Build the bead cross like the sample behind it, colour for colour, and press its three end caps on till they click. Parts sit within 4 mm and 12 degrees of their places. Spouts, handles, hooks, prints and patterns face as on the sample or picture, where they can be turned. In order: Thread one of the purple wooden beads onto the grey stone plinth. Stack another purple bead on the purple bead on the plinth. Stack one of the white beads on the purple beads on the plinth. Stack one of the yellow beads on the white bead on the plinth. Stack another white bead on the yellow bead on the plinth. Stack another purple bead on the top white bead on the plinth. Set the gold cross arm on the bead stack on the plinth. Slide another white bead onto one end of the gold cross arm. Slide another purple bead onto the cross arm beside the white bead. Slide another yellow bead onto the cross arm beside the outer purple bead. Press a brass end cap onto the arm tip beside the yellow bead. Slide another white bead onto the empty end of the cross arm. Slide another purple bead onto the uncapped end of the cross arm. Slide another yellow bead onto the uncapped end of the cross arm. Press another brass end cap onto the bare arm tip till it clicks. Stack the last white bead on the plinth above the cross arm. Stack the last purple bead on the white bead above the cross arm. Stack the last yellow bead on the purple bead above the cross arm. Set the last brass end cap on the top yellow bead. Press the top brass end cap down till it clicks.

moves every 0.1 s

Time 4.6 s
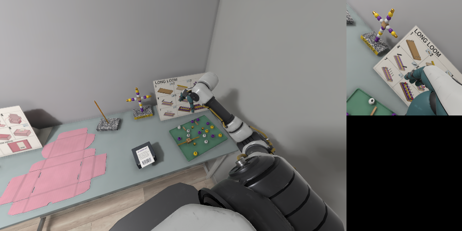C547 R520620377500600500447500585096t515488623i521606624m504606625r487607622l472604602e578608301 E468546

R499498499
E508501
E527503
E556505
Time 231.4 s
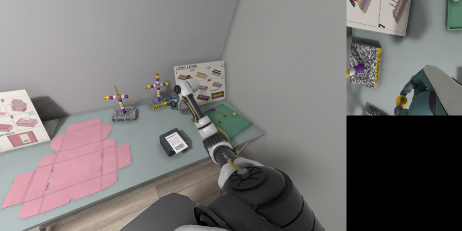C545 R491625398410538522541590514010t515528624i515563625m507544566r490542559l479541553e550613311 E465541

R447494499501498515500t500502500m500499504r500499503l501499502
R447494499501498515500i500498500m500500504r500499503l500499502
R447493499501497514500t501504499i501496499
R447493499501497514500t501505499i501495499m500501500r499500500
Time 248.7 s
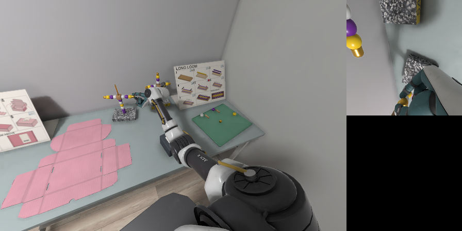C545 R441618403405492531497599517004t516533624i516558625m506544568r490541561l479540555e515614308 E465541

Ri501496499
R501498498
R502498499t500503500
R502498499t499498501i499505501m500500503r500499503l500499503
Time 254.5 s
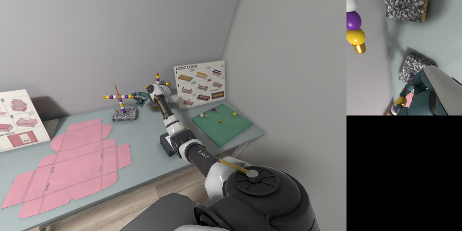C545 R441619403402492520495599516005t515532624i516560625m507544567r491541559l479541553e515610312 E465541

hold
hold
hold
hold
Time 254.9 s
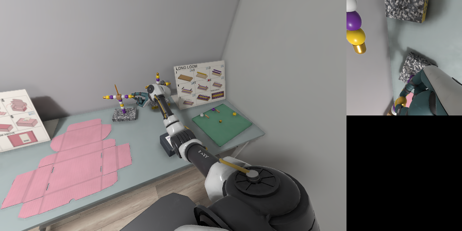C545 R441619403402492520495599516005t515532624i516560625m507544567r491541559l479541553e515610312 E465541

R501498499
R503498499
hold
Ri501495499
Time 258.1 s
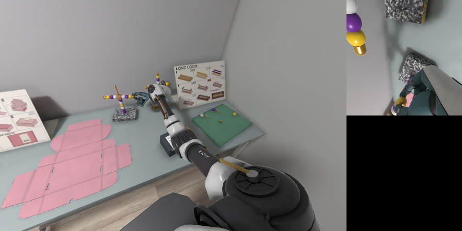C545 R441619403402492520495599516005t515532624i516559625m507544565r490543558l478541553e516610312 E465541

Rl501499501
Rt501505499i500496499m500499502
Rt501503499i500497499r500500501l500499501
Rm500499502r500500502l500500502
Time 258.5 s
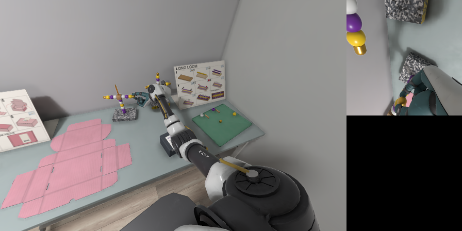C545 R441619403402492520495599516005t515531624i516560626m507544567r490542559l479540554e516610312 E465541

Rt500502499i500498499m499500503
Rr500499502l500500502
Rt501505499i501496499
Rt501509498i501492498m500500499r500500499l501500500
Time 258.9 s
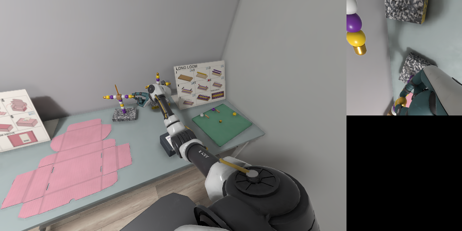C545 R441619403402492520495599516005t515532624i516560625m506544569r490541562l478540556e516610312 E465541

Rt502512497i502489497m500500497r500501497l501501498
Rt501511497
Rt501509498i501492497m500500497r500500497l500500498
Rt501506498i501494498m500500497r499501497l500500498
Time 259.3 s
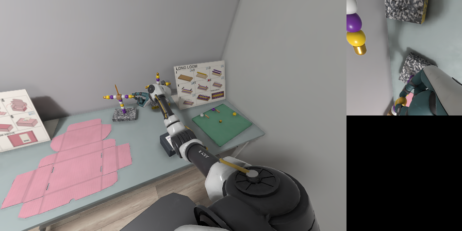C545 R441619403402492520495599516004t515532624i516559625m506544566r490541558l479541553e516610312 E465541

Rt500505499i500496499m500501498r499501498
Rt500504499m500501500r500501500
Ri500496499m500500502r500500502l500500501
Rt500503499i500497499m500500503r500499503l500499502
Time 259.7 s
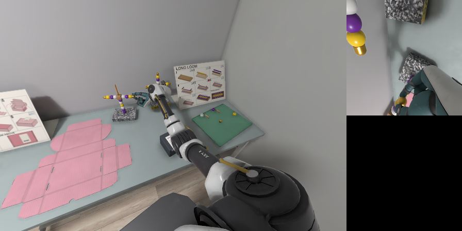C545 R442619403402492520495599516005t515532624i516560626m506544566r490542558l478541553e516610312 E465541

Rm500499503r500499503l501499503
Rt500502499i500498499m500500503r500499503
Rm500500503l501500502
Rt501505499i501496499l500500501
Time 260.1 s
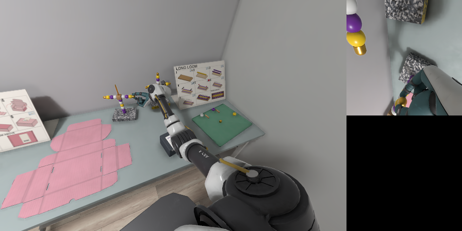C545 R442619403402492520495599516006t515531624i516560625m506544569r490541562l479540556e516610312 E465541

Rt501509498i501492498m500500499r500500499l500500499
Rt502512497i502489497m500500497r500500497l500500498
hold
Rt501508498i501492497m500500497r500501497l500501498
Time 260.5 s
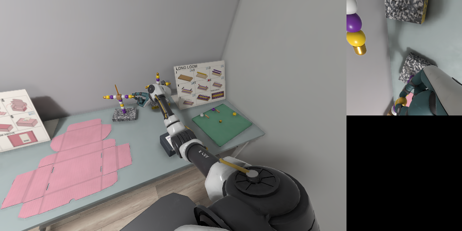C545 R441619403402492520495599516004t515533624i516559625m506544567r490541559l478540554e516610312 E465541

Rt501506499i501494498m500500497l500501498
Rt500505499i500496499
Rt500504499i500497499m500501500l501500500
Ri500497499m500500502r500500502l501500501
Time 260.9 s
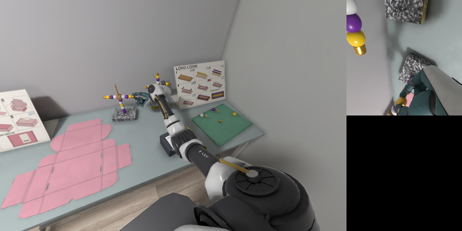C545 R441619403402492520495599516005t515532624i516560625m506544565r490542558l479541553e516610312 E465541

Rt500503499i500498499m500500503l501499502
Rt500502499m500499504r500499503l500499503
Rr500499503
Rt501505499i501494499
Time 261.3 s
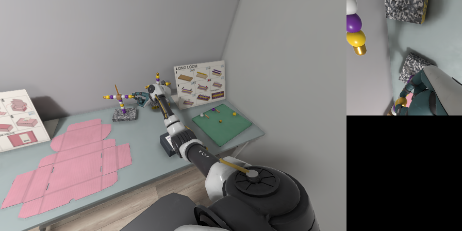C545 R442619403402492520495599516005t515531624i516560625m507543569r490541561l478540556e516610312 E465541

Rt501510498i501491498m500500499r500500499l500500499
Rt501512497i502489497m500500497r500500497l501501498
Rt501506498i501495498m500500498r500500499l500500499
Rt500499500i500500499m500500501r500500501l500500501
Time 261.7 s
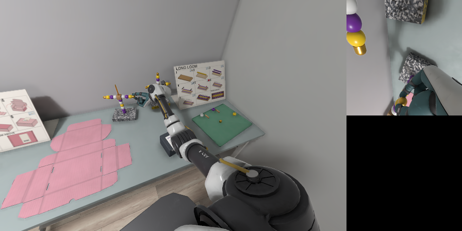C545 R441619403402492520495599516004t515532624i516559625m507544567r490541560l478540554e516610312 E465541

Rt500497500i500503500
Rt500495500i499505500
Rt500490500i499511500m500500502r500500502l500500501
Rt500491500i499511500m500500502l501499502
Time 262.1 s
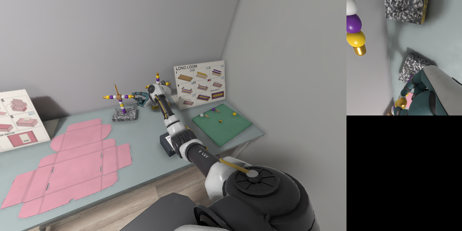C545 R442619403402492520495599516012t515527624i515565625m507544569r490541562l478540556e516610312 E465541

Rm500500502r500500502l501499503
Rm500500502r500500502
Rm500500502r500500502l500500502
Rm500500502r500500502
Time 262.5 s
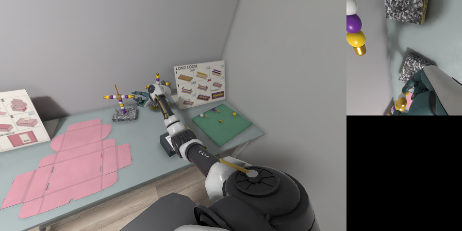C545 R442619403402492520495599516022t515521624i515573625m507543572r490541564l479539559e516610312 E465541

R505498497m499500502
R515499494
R527501492502499497500
R538503492505498491500m500500501
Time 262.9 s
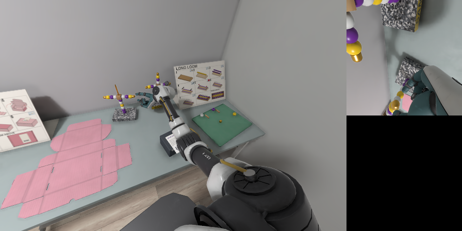C545 R450620401402495519499598518022t515521624i515573625m506543573r490541565l479539559e522613311 E465541

R545504493507497486500
R547506495507496484500
R546507496507496484500
R547507497508497483500
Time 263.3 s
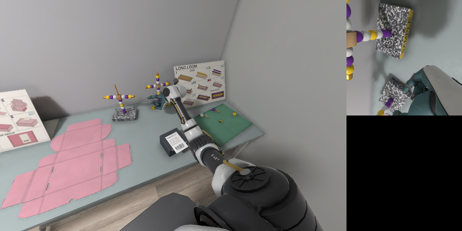C545 R468623400402514515518594528022t515521624i515573625m506543574r490541565l479539559e535616310 E465541

R546507498509497483500
R546507498508496483500
R545507498508496483500
R545507498508496483500
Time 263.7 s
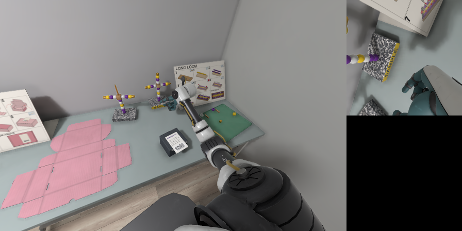C545 R491629399409539513541581542022t515521624i515573625m506543574r490541565l479539559e548616308 E465541

R546508498508497483500
R545508499508497483500
R544508499508497484500
R545508499508496483500
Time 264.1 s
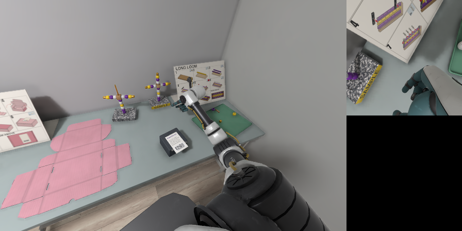C545 R511634399421559515557563553022t515521624i515573625m506543574r490541565l479539559e561615306 E465541

R545509499508496483500
R544508499508497483500
R545509499509497483500
R544509499509497484500
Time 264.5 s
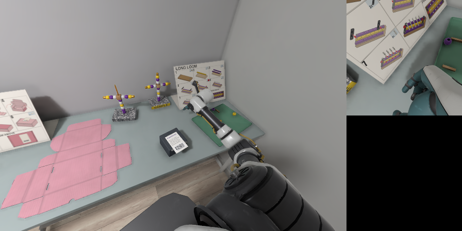C545 R531639400437575520567539563022t515521624i515573625m506543574r490541565l479539559e575611301 E465541

R544509498508497484500
R544509498508497483500
R544509499508497483500
R542509499508497484500
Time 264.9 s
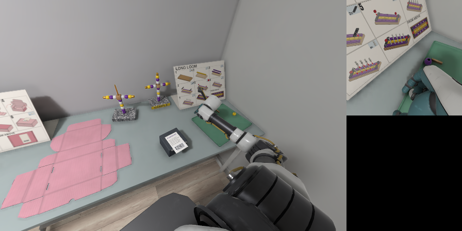C545 R551644400456586527570514570022t515521624i515573625m506543574r490541565l479539559e588604296 E465541

R536508498507497486500
R526505498505498490500
R516502499503499494500
hold
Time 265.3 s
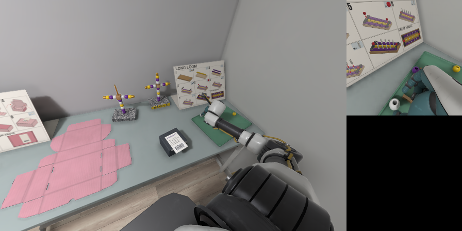C545 R562647400467589531569501572022t515521624i515573625m506543574r490541565l479539559e594599293 E465541

R501499499500500499500
hold
hold
R496501503
R492504507
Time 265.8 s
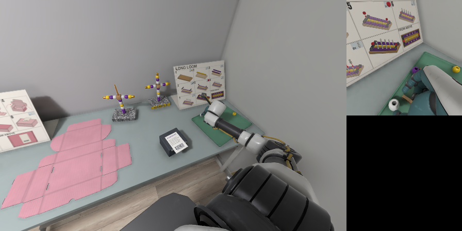C545 R562647400467589531569500572022t515521624i515573625m506543574r490541565l479539559e593601293 E465541

R492511506
R495516502
R499516500
R500512499
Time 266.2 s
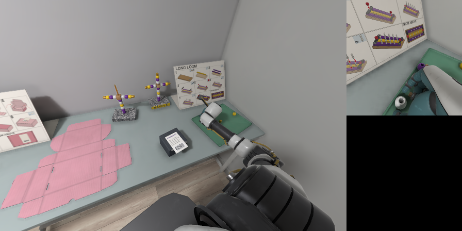C545 R559654403467589531569501572022t515521624i515573625m506543574r490541565l479539559e585609292 E465541

R500506498
hold
hold
hold
R499498500t500505500i500495500
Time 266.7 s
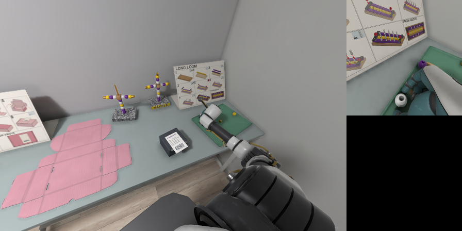C545 R559656402467589531569500572022t515521624i515573625m506543574r490541565l479539559e584611292 E465541

R499498501
Ri500495500
Rt500504500i500495500
Ri500495500
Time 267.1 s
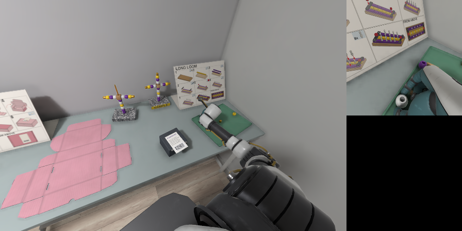C545 R559656403467589531569500572014t515526624i515567626m506543574r490541565l479539559e584611292 E465541

Rt500504500
Rt501507499i501492498m500500499
R500496499t501515496i502485495m500500497r500500497l501500497
R499486499
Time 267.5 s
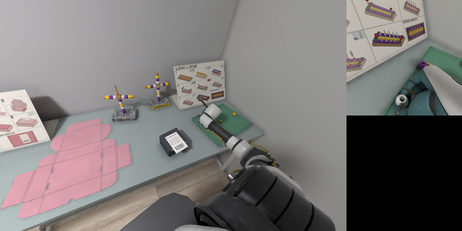C545 R559655403467589531569500572008t515530624i515563625m506543572r490541564l479539558e584611292 E465541

R496475498t501512497i502488497m500500497
R483468497500497500500t501511497i502489497m500500497r499500497l501500498
R468465498500495500500t500510497i501490497m500500497l500500498
R457466499500493500500t500508498i500492498m500500497r500500497l500500498
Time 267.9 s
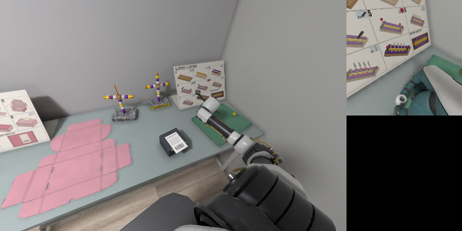C545 R550642402466589530566500576009t515529624i515563625m506543569r490541561l479539555e585607295 E465541

R453469499500492500500t500505499i500495499m500500497r500501497l500500498
R451471499500492500500t500504499i500496499m500500497l500501498
R450473498500493500500t500503499i500497499m500501498l500501499
R449474498500493500500t500502499i500498499m500501501r500500501l500501501
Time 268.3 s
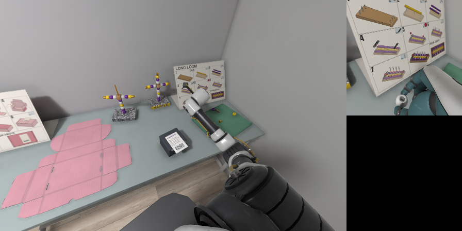C545 R528630402463589525557500582010t515529624i515564625m506544566r490541558l479540553e570615300 E465541

R449475499500492500500t500501500m500500503r500500502l500500502
R450476499501492500500t500503499i500496499r500500503
R450477498501492500500t500507498i501492498r500500501
R448477498500493500500t501512497i502489497m500501498r500500499l501501499
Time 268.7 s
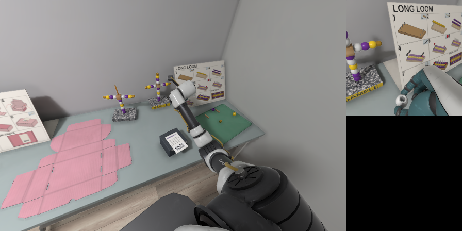C545 R507621401460589521546500589009t515529624i515563625m506544568r490541561l478540555e546620305 E465541

R448477498500493500500t501512497i502488497m500500497r500501497l501501498
R448477498500492500500t501512497
R449478498500492500500m500500497r500501497l500501498
R448479498500493500500t501510498i501490497l500501498
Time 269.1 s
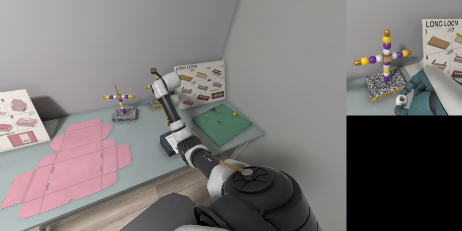C545 R484612401458589516536500593009t515529624i516563625m506544565r490542557l479541552e522616308 E465541

R447479498501493500500t501508499i501492498m500501498
R448478498501492500500t501506499i501494499
R448478498500492501500t501504499i501496499m500500501l500499500
R448479499500493501500t500503499i500497499m500500502r500500502l500499502
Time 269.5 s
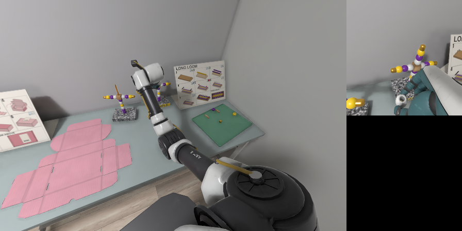C545 R461603401456589511525500597010t516529624i516563626m507544564r490542557l478541551e503607309 E465541

R448480499501493500500t500502499i500498499m500499504r500499503l500499503
R448479498501493500500t500501500m500499504r500499504l501499503
R448478497500492500500i500499500m500500504r500499503l501499503
R450478498500493500500t500504499i501495499
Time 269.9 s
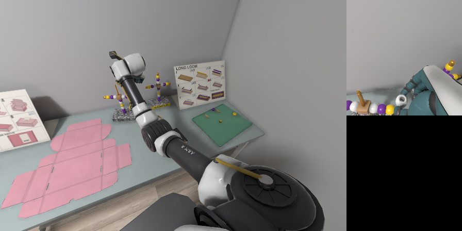C545 R439595400456589506514500599011t515528624i515564625m507544568r490541561l479540555e489593309 E465541

R454480498501494501500t500507499i501494499m500501500r499500500l501500500
R465484498501495501500t500506499m500500499r499500499l500501499
R476489498500496500500t500504499i500496499
R489494498t500503499i500497499
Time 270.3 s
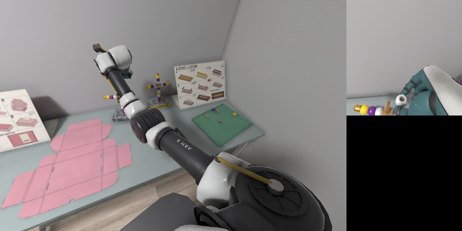C545 R425590400455589503507500600010t515529624i515564625m507544568r490541560l478541555e482580310 E465541

R496496498t500502499m500500501r500500501l500499501
Ri500498500m500500502
Rt500502500m500500503r500500502l501499502
R499499498t500504499i500496499m500500502
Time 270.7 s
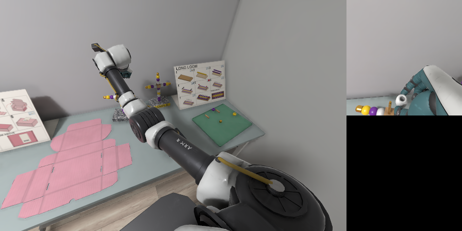C545 R425589400455589503507500600010t515529624i515564626m507544569r490541561l478540556e482579310 E465541

R492501499l501500500
R486502499
R485505499t500503500i500497500
R490507499l500500501
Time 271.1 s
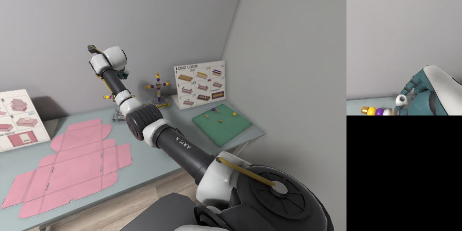C545 R419592400455589503507500600010t515529624i515564626m507544570r490541562l479540556e480576309 E465541

R496509499
R499510499
R500516498
R500521498t500502499i500497499m500500501r500499501
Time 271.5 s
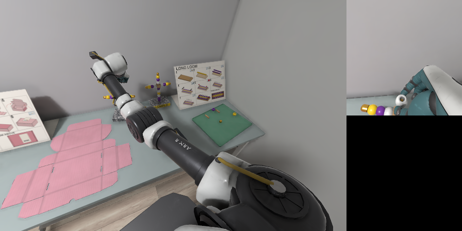C545 R419598400455589503507500600010t515529625i515564626m507544570r490541562l478540557e480577309 E465541

R500527498
R500529498i500498499
R500524498t500502500m499500501r500500501l501500501
R501515499
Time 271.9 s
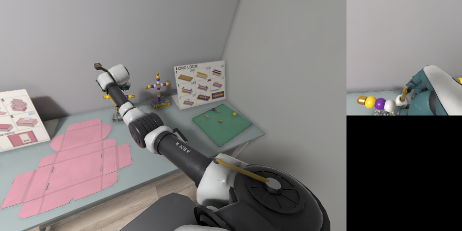C545 R419610400455589503507500600011t515528624i515564626m506544572r490540564l479539558e481583307 E465541

R501506499m500500501r500500501
R500501498m500500501
hold
R500498498
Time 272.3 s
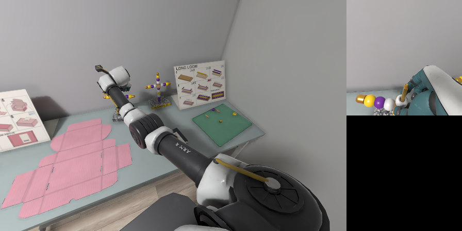C545 R419611400455589503507500600011t515528625i515564626m506544573r490540564l479540558e481584307 E465541

Rt500501500i500499500
hold
Rt500499500i500501500
Rt500497500i500503500
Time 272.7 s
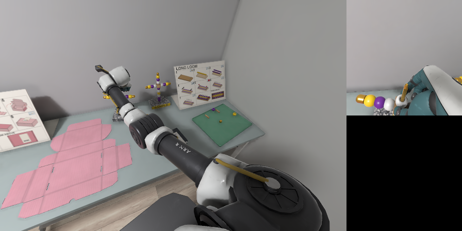C545 R419611400455589503507500600012t515527625i515565626m506544573r490540564l479540558e481584307 E465541

Rt500494500i500505500
Rt500493500i500508500r500500501l500500501
Rm500500501
Rr500500501
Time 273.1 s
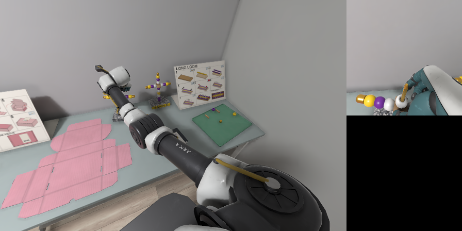C545 R419611400455589503507500600022t515521625i515572626m506544573r490540565l479539559e481584307 E465541

Rm500500501r500500501
hold
R502497498t500501500
R510495498
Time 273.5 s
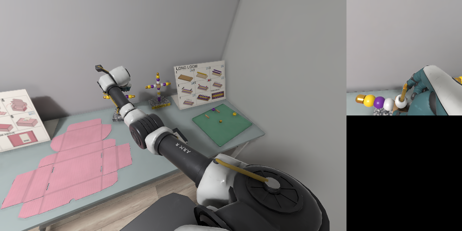C545 R420611400455589503507500600023t515520625i515573626m506544574r490540566l479539559e482584307 E465541

R521493497
R534493498500502500500
R543496499500504500500
R549500501500505500500
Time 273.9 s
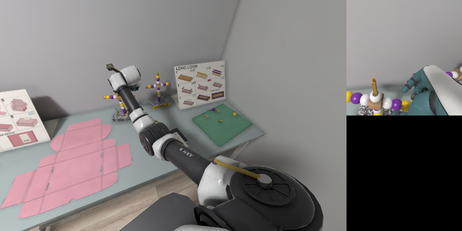C545 R435609401455589505511500599022t515521625i515573626m506544574r490540566l479539559e488595307 E465541

R552504502500506500500
R554506504500507500500
R552507504500507500500
R553507504500508500500
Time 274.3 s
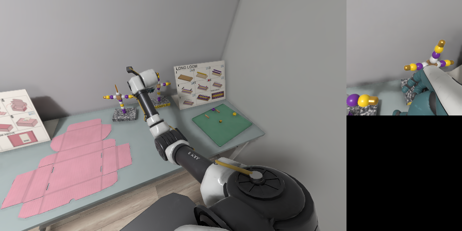C545 R458613403455589510521500598022t515521625i515573626m506544574r490540566l479539559e500606307 E465541

R553507504500508500500
R553507505500507499500
R552508505500507499500
R552508505500507500500
